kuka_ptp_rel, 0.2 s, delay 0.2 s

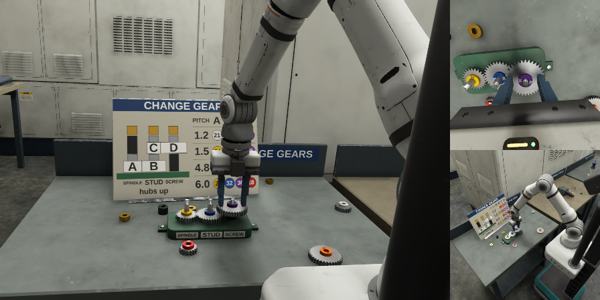R joints -23 35 112 0 33 23, 511 194 936, -1 0 -100, -1 -100 0, 44. Torso joints 572. Base. Camera -316 355 1306, 95 -16 -28, -15 -99 6

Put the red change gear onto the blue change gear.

PTP_REL {A1 -3.00, A2 -2.67, A3 1.12, A4 0.00, A5 1.57, A6 3.01}
